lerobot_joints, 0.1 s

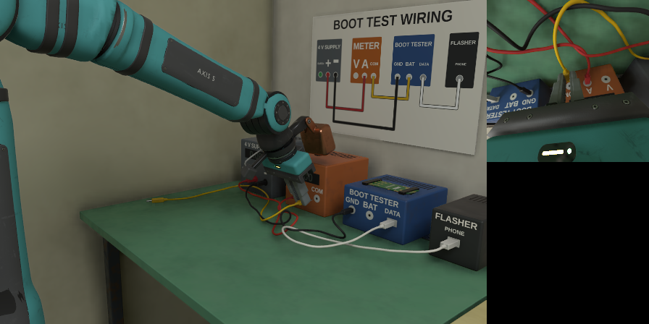R joints -23 -6 119 -6 38 11, 632 228 49, 47 13 -87, -27 96 0, 10. Camera 153 -617 344, 36 91 -22, 93 -37 0
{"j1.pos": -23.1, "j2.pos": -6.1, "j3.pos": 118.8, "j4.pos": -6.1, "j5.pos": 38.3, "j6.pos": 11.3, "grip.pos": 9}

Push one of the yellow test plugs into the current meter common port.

{"j1.pos": -22.7, "j2.pos": -5.7, "j3.pos": 118.5, "j4.pos": -5.9, "j5.pos": 37.7, "j6.pos": 10.9, "grip.pos": 0}
